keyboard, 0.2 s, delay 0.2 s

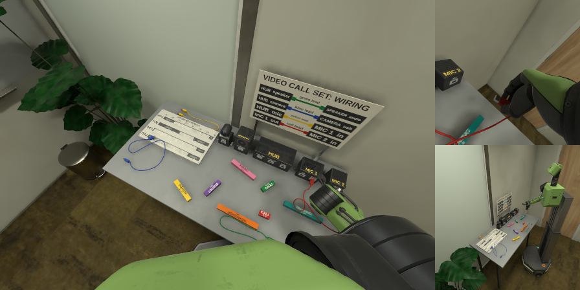R 434 689 136, 14 99 0, 96 -14 -23, 12, tips 15 33 124, 24 60 125, 6 60 125, -10 43 56. Base. Head -9 57. Camera 845, 0 84 54, 100 0 0

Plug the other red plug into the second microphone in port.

> d14 f37 w19 i1 e5 j1 x12 index 0 -1 0 middle 0 0 -1
